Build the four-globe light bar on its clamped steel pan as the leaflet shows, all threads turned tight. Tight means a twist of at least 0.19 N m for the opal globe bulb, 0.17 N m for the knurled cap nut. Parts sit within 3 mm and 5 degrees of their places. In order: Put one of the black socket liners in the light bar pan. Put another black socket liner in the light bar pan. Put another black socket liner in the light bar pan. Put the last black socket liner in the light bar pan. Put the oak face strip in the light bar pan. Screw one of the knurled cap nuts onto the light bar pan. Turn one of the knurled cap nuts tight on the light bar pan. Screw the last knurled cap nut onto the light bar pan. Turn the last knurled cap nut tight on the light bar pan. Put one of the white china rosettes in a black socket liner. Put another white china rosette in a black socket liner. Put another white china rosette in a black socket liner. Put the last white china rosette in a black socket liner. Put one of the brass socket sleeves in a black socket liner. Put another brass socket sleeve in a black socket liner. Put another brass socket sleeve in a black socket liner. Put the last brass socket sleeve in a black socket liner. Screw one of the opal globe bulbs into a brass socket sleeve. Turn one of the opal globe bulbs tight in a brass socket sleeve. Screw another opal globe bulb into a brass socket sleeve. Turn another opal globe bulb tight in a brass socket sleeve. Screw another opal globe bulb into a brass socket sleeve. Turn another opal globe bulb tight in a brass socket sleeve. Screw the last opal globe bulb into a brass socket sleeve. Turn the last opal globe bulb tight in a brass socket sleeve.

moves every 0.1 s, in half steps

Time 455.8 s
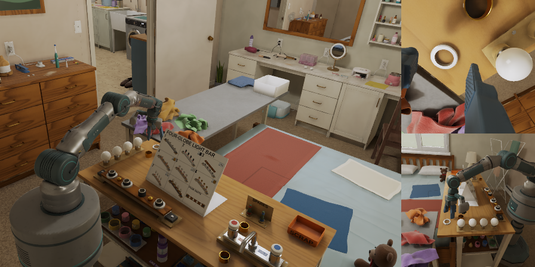C528 R444750702489599513401488507070e414657610

R509522535504514500500
R506512513
R502502502
hold
hold
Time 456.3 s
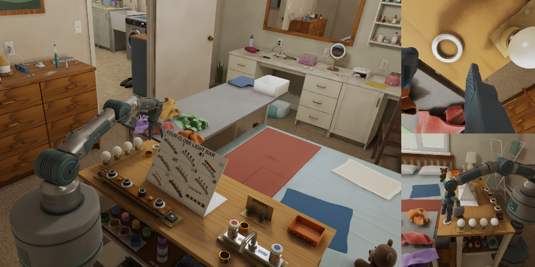C528 R445753707490598515402488513070e414665612

hold
hold
R501500496
R501500494
R501500494
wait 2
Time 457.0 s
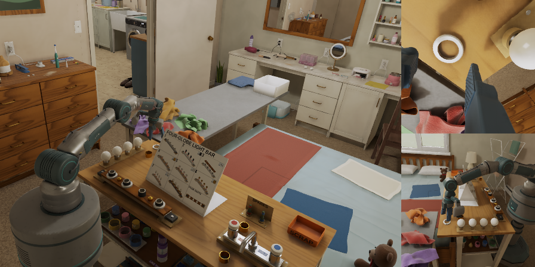C528 R445753706490598515402488513070e415664612

R501516494500502500500
R505530493
R507540493500502500500
R507536495500502500500
R503534495
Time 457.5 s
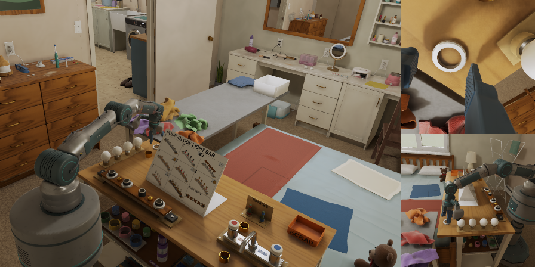C528 R447760705490598515402488515070e416668613

R501532496
R499524496
R501518496
R501512496
R502508498
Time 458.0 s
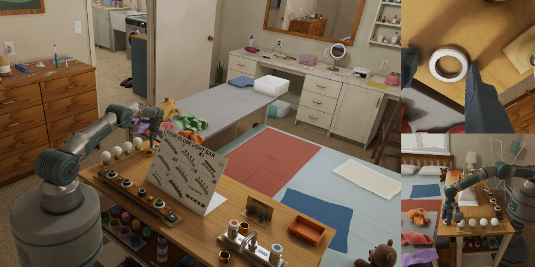C528 R447765705490598515402488515070e416671613

hold
hold
hold
R499500496502500500478
hold
hold
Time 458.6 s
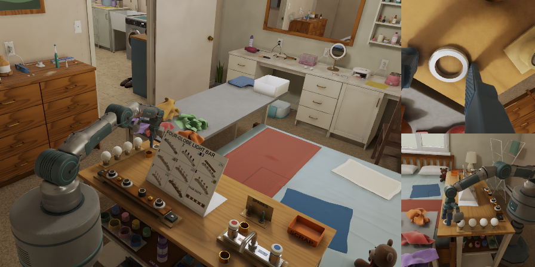C528 R447766705491598516402488515070e416671613

hold
hold
hold
hold
R497504496500500502491
